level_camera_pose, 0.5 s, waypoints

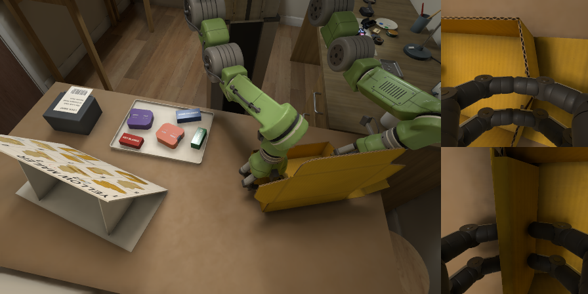R 149 608 298, 1 100 0, 98 -1 17, 22, tips 18 -18 131, 18 21 133, -18 21 133, -18 -17 131. L 384 581 351, -38 92 12, 91 35 24, 0, tips 19 4 129, 18 -6 130, -18 -6 129, -18 4 129. Base. Camera 642, 5 82 56, 100 -6 0
R537652325501600500598499517022t500500500i500500500m500500500r500500500 L596645338462592512591535524000t500500500i500500500m500500500r500500500 B500500500

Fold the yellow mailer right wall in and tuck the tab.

R537653325518598503597482517000t500515492i500478488m500478488r500521488 L595647338461591513590535524000t500489492i500520486m500519487r500482488
